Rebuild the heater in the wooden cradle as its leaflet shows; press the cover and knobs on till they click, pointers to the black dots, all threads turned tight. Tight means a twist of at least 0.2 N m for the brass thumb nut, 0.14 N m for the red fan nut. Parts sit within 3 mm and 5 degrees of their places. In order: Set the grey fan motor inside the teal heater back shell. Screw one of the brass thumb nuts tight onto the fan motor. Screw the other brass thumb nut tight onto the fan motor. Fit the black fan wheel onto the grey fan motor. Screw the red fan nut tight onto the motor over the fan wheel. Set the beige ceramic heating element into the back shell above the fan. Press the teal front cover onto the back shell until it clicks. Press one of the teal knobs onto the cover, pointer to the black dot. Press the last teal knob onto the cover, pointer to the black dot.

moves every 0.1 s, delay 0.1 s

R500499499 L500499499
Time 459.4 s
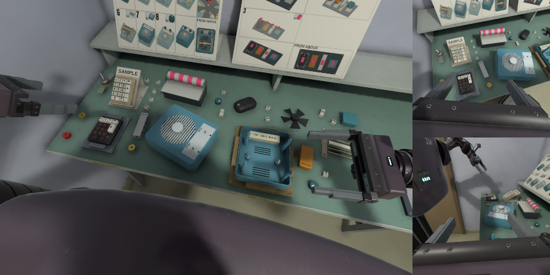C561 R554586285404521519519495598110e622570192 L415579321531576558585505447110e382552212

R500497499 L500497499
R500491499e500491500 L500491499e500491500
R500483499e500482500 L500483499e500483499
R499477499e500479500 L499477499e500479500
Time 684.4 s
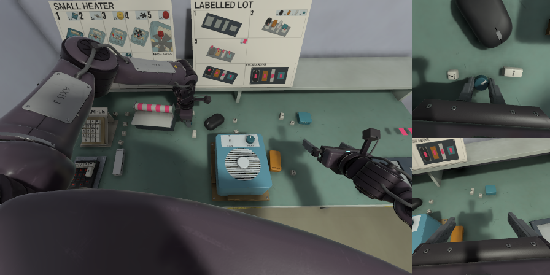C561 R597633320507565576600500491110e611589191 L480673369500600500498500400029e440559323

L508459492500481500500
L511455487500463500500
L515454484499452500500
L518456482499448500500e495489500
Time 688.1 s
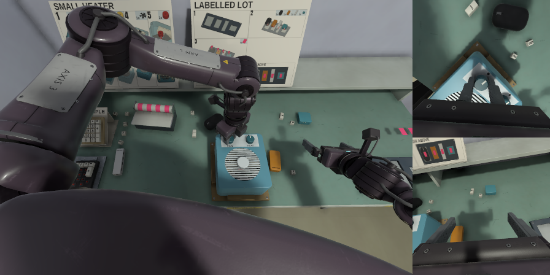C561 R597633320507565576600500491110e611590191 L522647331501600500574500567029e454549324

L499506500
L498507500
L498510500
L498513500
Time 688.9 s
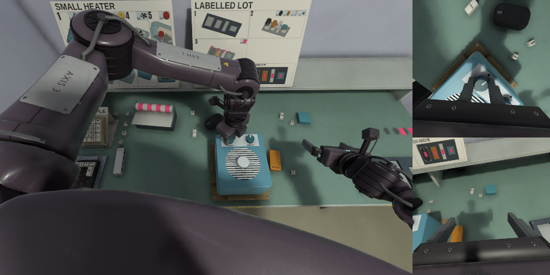C561 R598633321507564576600500491110e611590192 L522649332501600500574500567029e455550325

L499496500
L499492500
L499491499
hold
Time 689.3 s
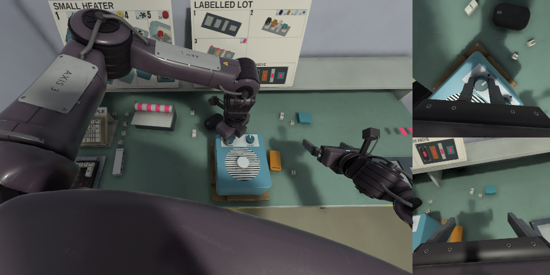C561 R597633320507565576600500491110e611590191 L522648331500600500574500567029e454549324

L499494500
hold
L498499499500500500500
L499496499
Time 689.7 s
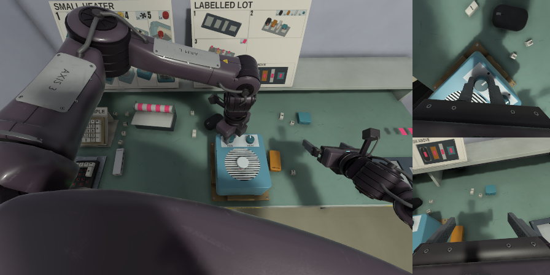C561 R597633320507565576600500491110e611590191 L522646331501600500574499567029e454549324

L499493499
L499495499
hold
hold
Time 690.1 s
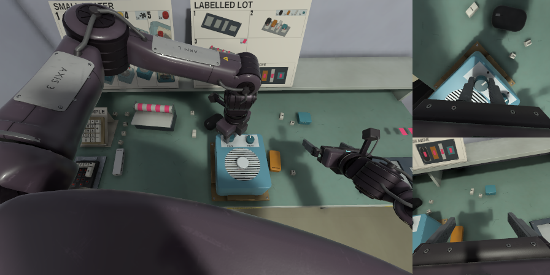C561 R597633320507565576600500491110e611590191 L522644331500600500574500567029e453548324

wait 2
L498500499
L497502500500499501500
L498503500
L499504499
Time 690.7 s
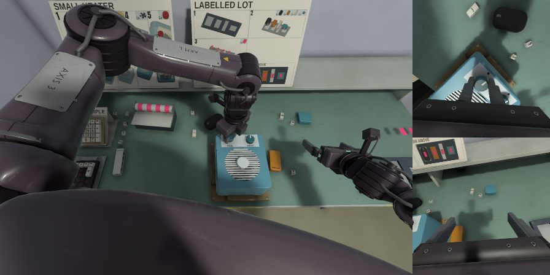C561 R597633320507565576600500491110e611590191 L522645331499600500573501568029e454548324

L499504499
L498503500
L498502500
hold
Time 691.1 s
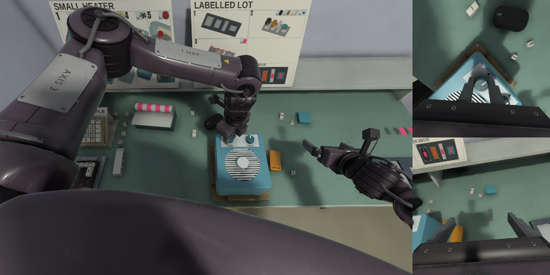C561 R597633320507565576600500491110e611590191 L522646331500600500573500568029e454549324

hold
L498501500
L497500501
hold
L497500500
L497500500501500500500
L498501499
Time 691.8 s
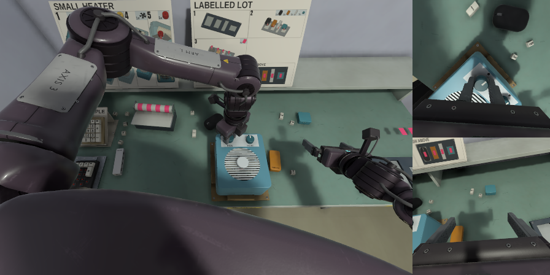C561 R597633320507565576600500491110e611590191 L522646331500600500573500568029e454549324

hold
L499501499
L499501500
L499501501
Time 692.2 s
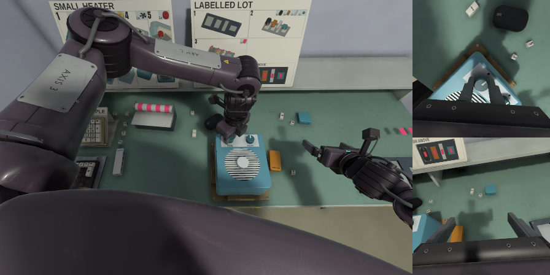C561 R597633320507565576600500491110e611590191 L522646331500600500573500568029e454549324

hold
L498500502
L497501502
L496501502
L496501501
